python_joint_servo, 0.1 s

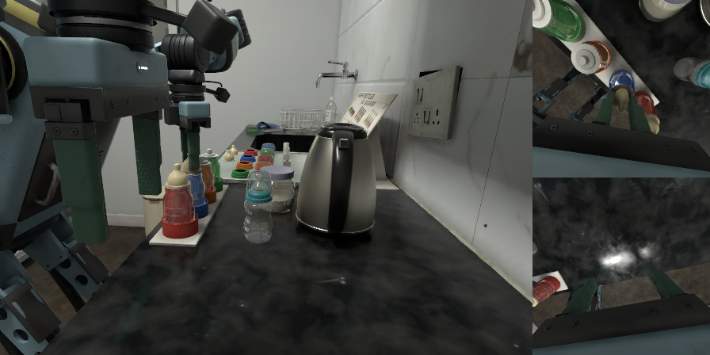R joints 113 81 -71 115 97 -105 35, 402 -431 180, 0 1 -100, -1 -100 -1, 89. L joints 137 5 -102 112 -74 73 -42, 344 -46 122, 1 -1 -100, 58 -81 1, 25. Torso joints 415. Base. Camera 534 -680 276, -5 96 -27, 100 6 3
right.servo_j([1.979, 1.415, -1.242, 2.003, 1.697, -1.827, 0.613])
right.gripper.move(0.089)
left.servo_j([2.386, 0.086, -1.788, 1.947, -1.298, 1.270, -0.735])
left.gripper.move(0.025)
torso.move(0.415)
base.move(0.000, 0.000, 0.000)

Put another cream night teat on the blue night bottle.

left.servo_j([2.386, 0.087, -1.789, 1.947, -1.299, 1.268, -0.735])
left.gripper.move(0.021)
